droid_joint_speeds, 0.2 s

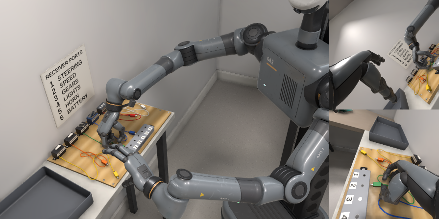R joints 56 48 -50 76 76 -59 21, 704 -177 7, -20 23 -95, 95 30 -13, 5, tips 17 31 108, 25 61 109, 6 44 75, -13 40 67. L joints 43 24 -6 72 108 -53 -83, 741 67 150, 54 -68 -50, -3 58 -82, 96, tips 17 13 122, 29 -106 123, 6 -107 125, -18 -107 121. Torso joints 572. Camera 842 789 929, -26 -74 -62, -93 37 -5

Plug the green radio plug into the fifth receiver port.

[-0.02, -0.03, -0.01, -0.01, -0.03, 0.03, 0.00, 0.95, 0.000, 0.000, 0.000, 0.000, 0.000, 0.000, 0.000, 0.000, 0.000, 0.000, 0.000, 0.000, 0.01, 0.00, 0.00, -0.02, 0.00, -0.01, -0.01, 0.00, 0.000, 0.000, 0.000, 0.000, 0.000, 0.000, 0.000, 0.000, 0.000, 0.000, 0.000, 0.000, 0.000]
